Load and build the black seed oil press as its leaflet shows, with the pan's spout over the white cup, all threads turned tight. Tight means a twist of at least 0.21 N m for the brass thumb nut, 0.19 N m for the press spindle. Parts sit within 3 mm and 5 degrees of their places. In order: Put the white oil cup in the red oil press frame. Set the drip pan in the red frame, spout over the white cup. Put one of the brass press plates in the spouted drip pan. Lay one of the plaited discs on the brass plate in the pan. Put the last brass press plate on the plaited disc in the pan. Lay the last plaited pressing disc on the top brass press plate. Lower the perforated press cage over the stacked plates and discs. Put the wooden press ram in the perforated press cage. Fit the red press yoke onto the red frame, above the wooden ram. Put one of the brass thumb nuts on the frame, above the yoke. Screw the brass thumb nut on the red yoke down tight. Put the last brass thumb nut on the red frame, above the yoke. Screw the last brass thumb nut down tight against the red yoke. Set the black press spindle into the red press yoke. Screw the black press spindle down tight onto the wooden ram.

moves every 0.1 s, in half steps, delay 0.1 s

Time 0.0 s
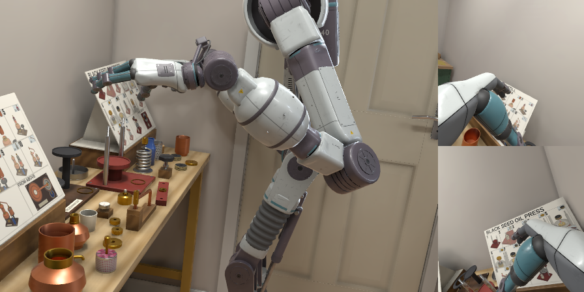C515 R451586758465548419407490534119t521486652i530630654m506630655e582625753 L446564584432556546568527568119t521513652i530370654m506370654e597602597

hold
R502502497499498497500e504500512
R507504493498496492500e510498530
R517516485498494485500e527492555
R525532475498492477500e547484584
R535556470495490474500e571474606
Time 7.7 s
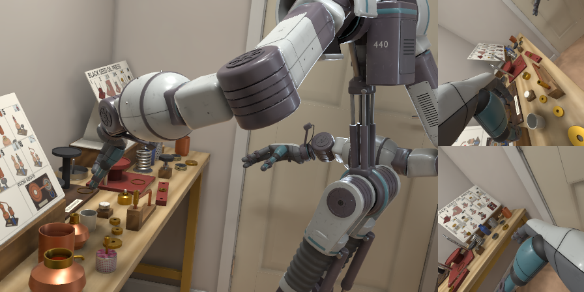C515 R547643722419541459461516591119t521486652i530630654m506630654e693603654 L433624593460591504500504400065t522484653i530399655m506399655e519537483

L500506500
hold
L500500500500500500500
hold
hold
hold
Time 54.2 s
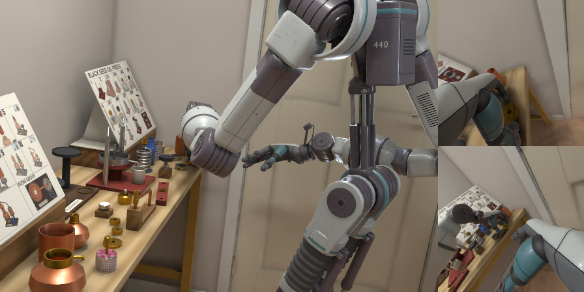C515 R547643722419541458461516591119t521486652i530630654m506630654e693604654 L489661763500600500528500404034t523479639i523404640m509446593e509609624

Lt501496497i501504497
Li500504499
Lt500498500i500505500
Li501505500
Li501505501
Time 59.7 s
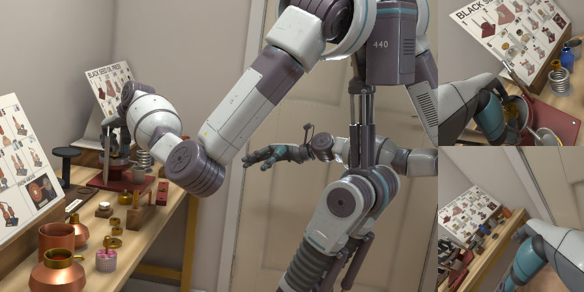C515 R547643722419541458461516591119t521486652i530630654m506630654e693604654 L427639689500600500578499437024t525473634i525412636m509445579e497605571

hold
hold
L502500501
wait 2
Lt500489497i502511496m500499499
Lt500496499i501504499m500499500
Lt500501500i500499500m500501500
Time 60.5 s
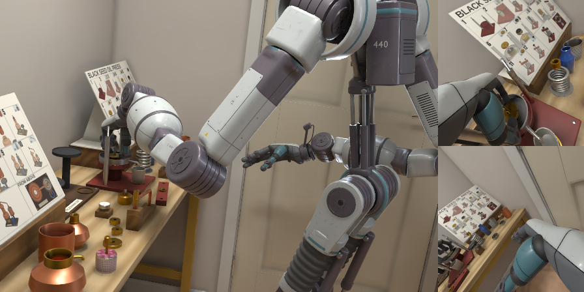C515 R547643722419541458461516591119t521486652i530630654m506630654e693604654 L427639689500600500578500437025t524473634i525412636m509444579e497605571

Lm500501501
Lt500502500i499498500
hold
Lt500504500i499496500
Lt500502500
Li500498500
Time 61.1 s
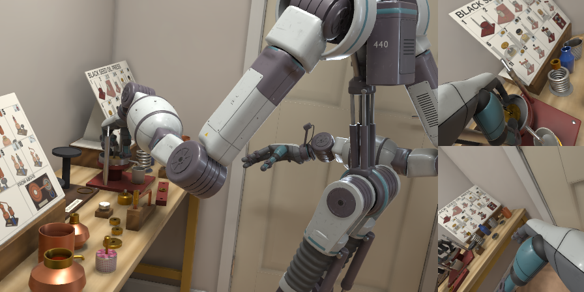C515 R547643722419541458461516591119t521486652i530630654m506630654e693604654 L427639689500600500578500437028t524476634i525410636m509445580e497605571

hold
L500498500
L500490500
L502478501t500503503i499497503m500500502
L511460497502500504500t498503504i499496505m500500507
L525448494507500507500m500502509
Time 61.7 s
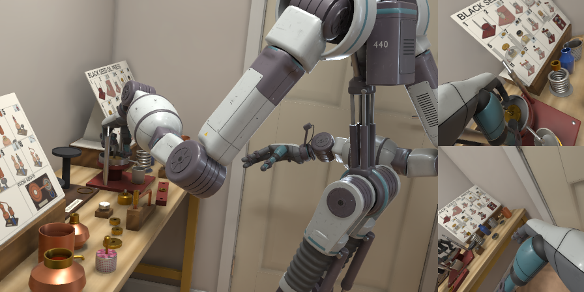C515 R547643722419541458461516591119t521486652i530630654m506630654e693604654 L427637689500600500578500437031t524477635i524407637m509445580e497605571

L550452496516500512500t498501502m500501509
L569464499522500518500m500500506
L582480509527500521500m500499504
L582490520528500522500t501500501
L587502535523500519500
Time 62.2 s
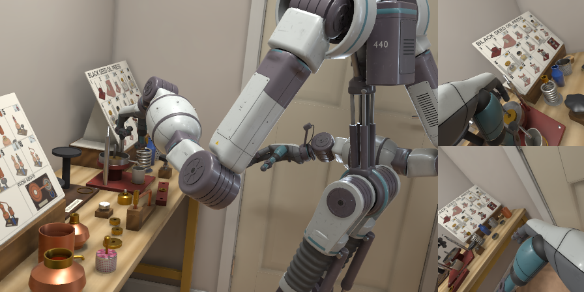C515 R547643722419541458461516591119t521486652i530630654m506630654e693603654 L440626690487598516576520438035t522480639i523404641m509446592e508609562

L587510550517500515500e586538516
L584516566511500509500e572536543
L575522575e560532563
L568526583e550526574
L562528586498500499500e542522580
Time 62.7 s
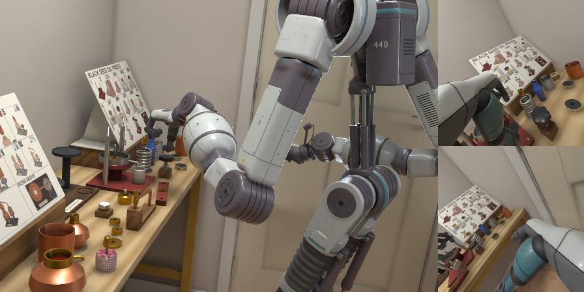C515 R547643722419541459461516591119t521486652i530630654m506630654e693604654 L461629705476593528573537442035t523480640i523404641m509446593e529619568

L554532588494500494500e522514589
L547534591486500489500e471500588
L535528588480500483500e422482588
L525534577476500478500e404470589
L519538571473502476500e407462593
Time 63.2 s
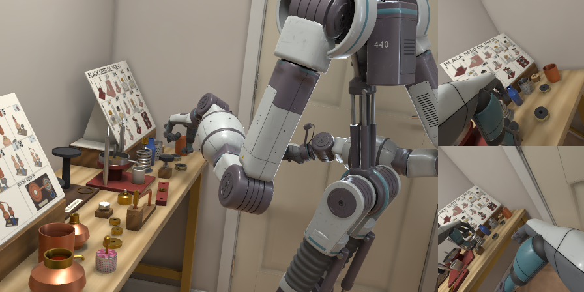C515 R547643722419541459461515591119t521486652i530630654m506630654e693604654 L475637728483597520576526440035t523480640i523404641m509446593e527621591

L518542570474502477500e420460594
L513546555480500483500e454472573
L508552536489500488500e489488547
L506542518
L500528504
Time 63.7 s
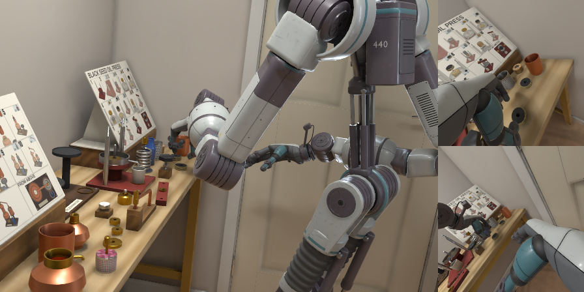C515 R547643722419541459461516591119t521486652i530630654m506630654e693604654 L480650743499600500578500437035t523480640i523404641m509446593e512613612

L500514500
L500504500500500500500
hold
hold
hold
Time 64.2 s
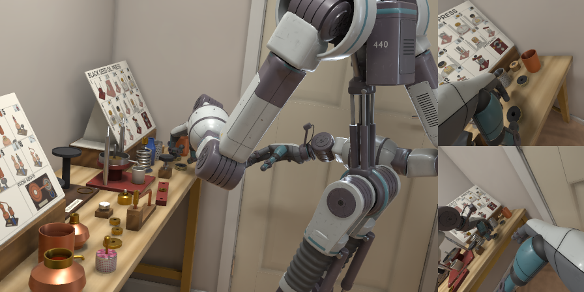C515 R547643722419541459461516591119t521486652i530630654m506630654e693604654 L480654743500600500578500437035t523480640i523404641m509446593e513613613

hold
L498508499
L500516500
L499526502
L499530502
L500528500
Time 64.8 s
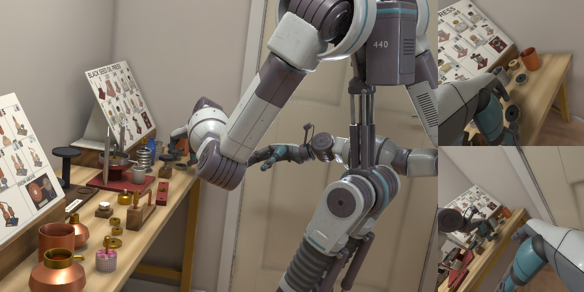C515 R547643722419541458461516591119t521486652i530630654m506630654e693604654 L480657744500600500578500437035t523480640i523404641m509446593e514614612

L500520500
L500510500
hold
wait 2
Lt500498496i500502497
Lt501495494i501505494
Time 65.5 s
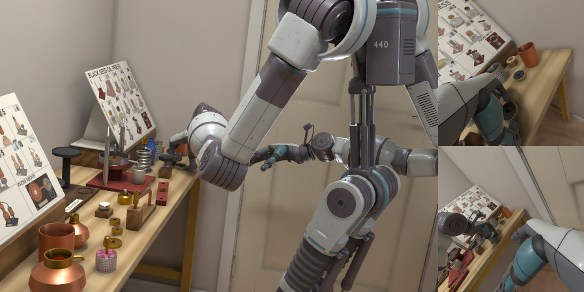C515 R547643722419541458461516591119t521486652i530630654m506630654e693604654 L480661744500600500578500437035t523480639i523404641m509446593e515614612

Li501505495
Lt501496497i501504497
Li500504499
Li501505500
Lt499501502i500502499
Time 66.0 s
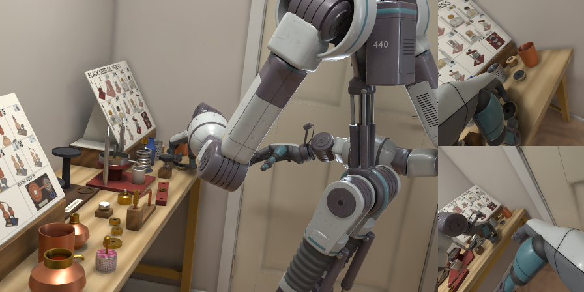C515 R547643722419541458461516591119t521486652i530630654m506630654e693604654 L480661744500600500578500437026t524474633i525410635m509446593e515614612

Lt500497501i501504498m500500497
Lt500492500i501507497m500501496
Lt501491499i501507498
Lt501489495i501510498m500500496
Lm500500496
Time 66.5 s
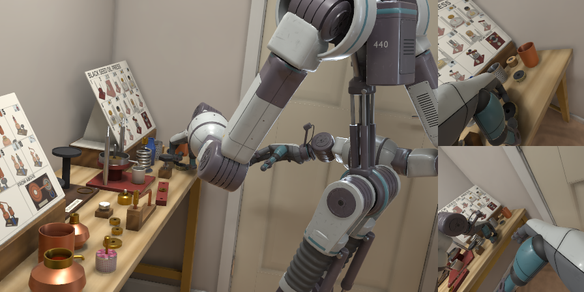C515 R547643722419541459461516591119t521486652i530630654m506630654e693604654 L480661744500600500578500437024t524474635i525412634m509446589e515614612

Lt501490496m500500496
Lm500500496
Lm500500496
L500498500
L500488500m500499497
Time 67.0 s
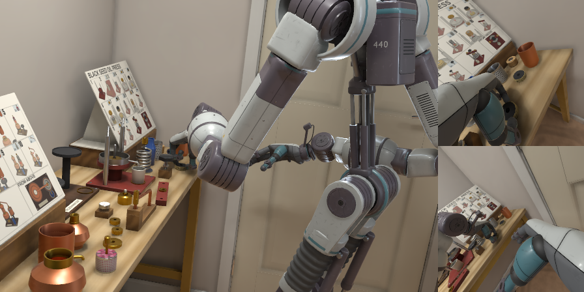C515 R547643722419541458461516591119t521486652i530630654m506630654e693604654 L480661744500600500578500437024t524473634i525412635m509446583e515614612

L500476500
L494454494
L488434485m500499498e469488490
L476416471e446478478
L464410459e445478471
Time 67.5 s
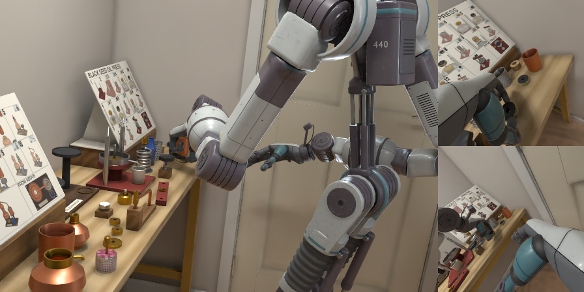C515 R547643722419541458461516591119t521486652i530630654m506630654e693604654 L479652742500600500578500437025t524473634i525412635m509445580e512613611

L454412450e453480466
L450418445e457482464
L446422440e454480460
L442428438
L437432435
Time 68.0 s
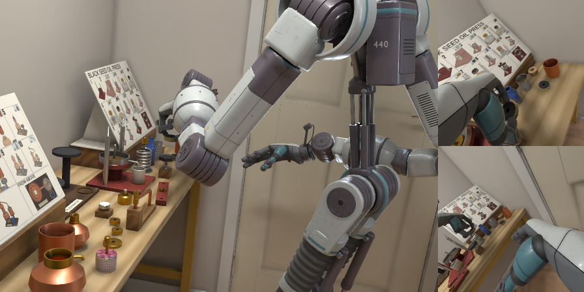C515 R547643722419541458461516591119t521486652i530630654m506630654e693603654 L467629729500600501578501437025t524473634i525412635m509444578e499608602

L435436434
L434442433
L430446430
L426454430e458468443
L424462429
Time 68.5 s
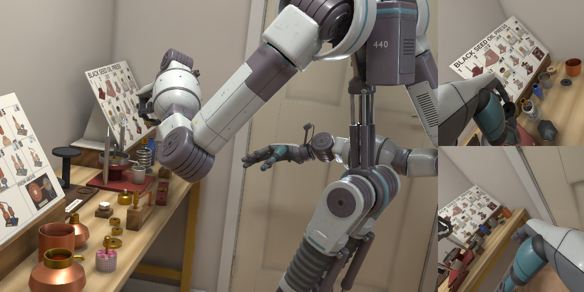C515 R547643722419541458461516591119t521486652i530630654m506630654e693604654 L450613711500600500578500437025t524473634i525412635m509444578e489602589

L422480428
L424498429
L434528440
L450554455
L471572475
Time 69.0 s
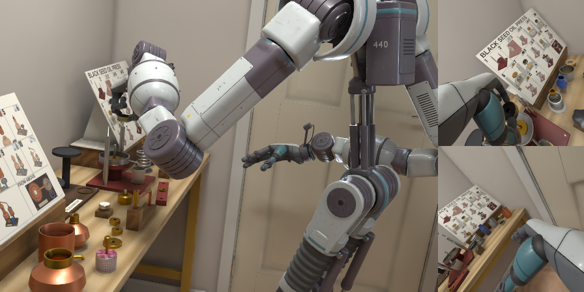C515 R547643722419541458461516591119t521486652i530630654m506630654e693604654 L430609693500600500578500437025t524473634i525412635m509444578e483595573

L484572488
L495556497
L500536500
L500516500
hold
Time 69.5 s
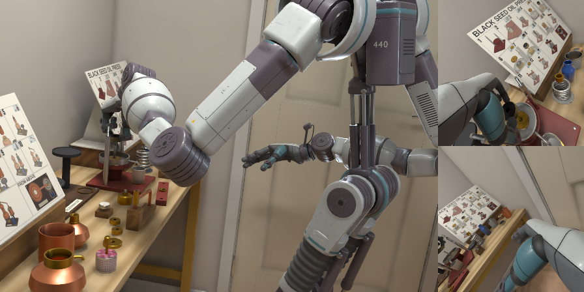C515 R547643722419541459461516591119t521486652i530630654m506630654e693604654 L426625689500600500578500437025t524473634i525412635m509444578e487598568

hold
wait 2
L503502502498500496500
L503504502495500492500
L502512501
L500524500
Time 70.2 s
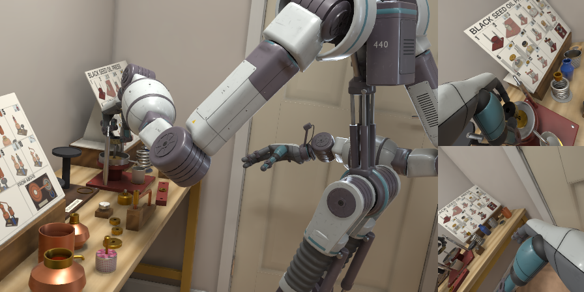C515 R547643722419541459461516591119t521486652i530630654m506630654e693604654 L427626689503600499578497437025t524473634i525412635m509444578e487598569

L500536500
L500540500
L500538500
L500534500
L500524500
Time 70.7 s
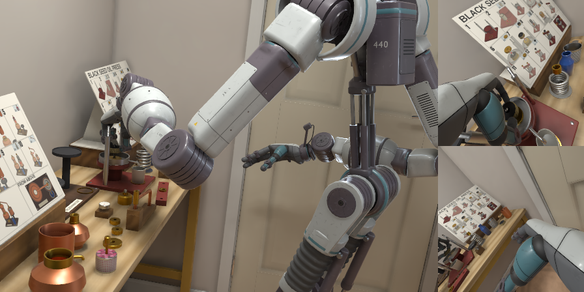C515 R547643722419541458461516591119t521486652i530630654m506630654e693604654 L427635689504600498578496437025t524473634i525412635m509444578e489599569

L502518501
L500510500
L500504500
hold
hold
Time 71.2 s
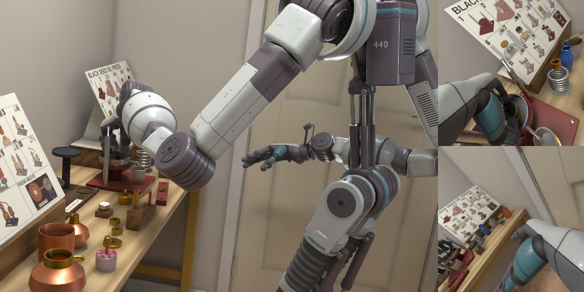C515 R547643722419541458461516591119t521486652i530630654m506630654e693604654 L427639689503600498578496437025t524473634i525412635m509444578e490600569

Lt500495498i500505499
Lt500499500i500501500
Lt500501500i500499500
hold
Lt500502500
Li500499500
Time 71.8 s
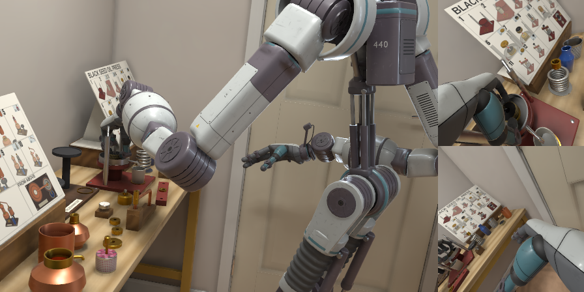C515 R547643722419541458461516591119t521486652i530630654m506630654e693604654 L427639689503600498578496437027t524475634i525410635m509444578e490600569

Lt500503500i500498500
hold
Lt500501500m500501504
Lt500499500m500501507
L500494500t500498499m500500507
L500484500t500499499m500500506
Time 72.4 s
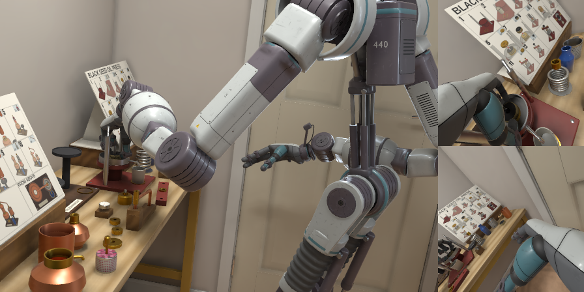C515 R547643722419541458461516591119t521486652i530630654m506630654e693604654 L427639689503600498578496437030t524477634i525409635m509445582e490600569

L500466500t498503505i498496505m500499506e485488498
L501444498t497503505m500501507
L504424490502502504500t498502503
L508410476504502512500t500501502
L515408457506502520500
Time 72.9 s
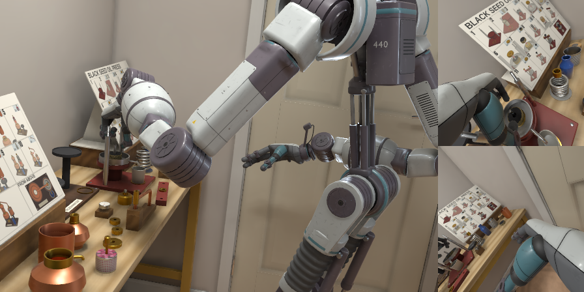C515 R547643722419541459461516591119t521486652i530630654m506630654e693604654 L427628689502600499578498437034t522479638i523404640m509446592e487597568

L521418436509502527500
L524438416510502530500
L525458403511500531500
L527476397509500527500
L526490398508502521500
